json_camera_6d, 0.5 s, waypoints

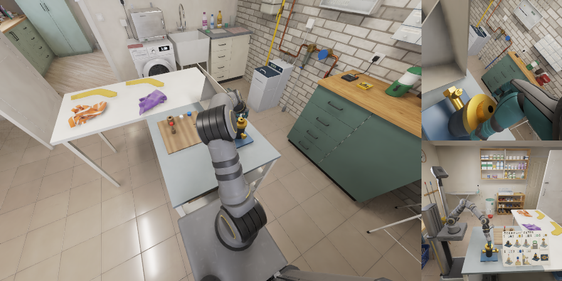R 173 -118 814, 0 64 77, 79 -47 39, 51, tips 12 -5 105, 13 81 106, 5 37 62. Base. Head -26 50. Camera 695, 0 -64 -77
{"arm": {"position": [0.173, -0.118, 0.814], "rotation": [-0.611, -0.607, 0.508, 0.792, -0.468, 0.392], "gripper": 0.051, "thumb": [0.012, -0.005, 0.105], "index": [0.013, 0.081, 0.106], "middle": [0.005, 0.037, 0.062]}, "base": [0.000, 0.000, 0.000], "head": [-0.454, 0.872]}

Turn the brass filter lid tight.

{"arm": {"position": [0.173, -0.116, 0.814], "rotation": [-0.997, -0.053, 0.049, 0.072, -0.761, 0.644], "gripper": 0.041, "thumb": [0.013, 0.003, 0.105], "index": [0.013, 0.073, 0.105], "middle": [0.005, 0.037, 0.062]}, "base": [0.000, 0.000, 0.000], "head": [-0.452, 0.872]}
